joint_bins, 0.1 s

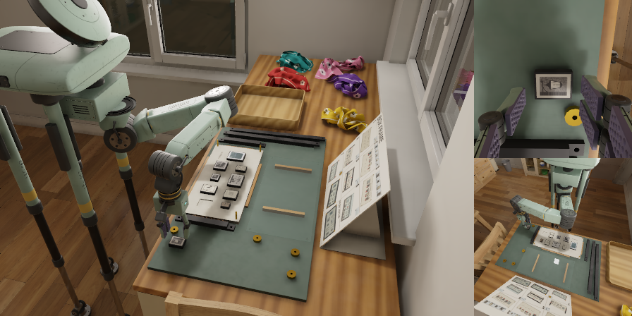R joints -22 105 82 124 73 88 -13, 514 -260 69, 0 0 -100, -100 -1 0, 54. Torso joints 618. Base. Camera 909 -988 922, -22 78 -59, 97 26 -2

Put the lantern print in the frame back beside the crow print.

128 126 131 129 131 126 127 115 128 128 128 128
